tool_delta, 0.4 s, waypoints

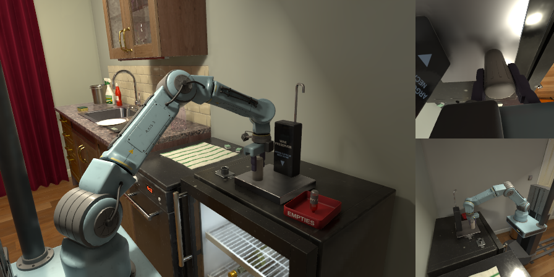R 180 391 975, 0 100 0, -71 0 -70, 38. Base. Camera 474, -1 28 96, 100 4 0

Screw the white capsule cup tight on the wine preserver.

R509505499500502576462 B500500500
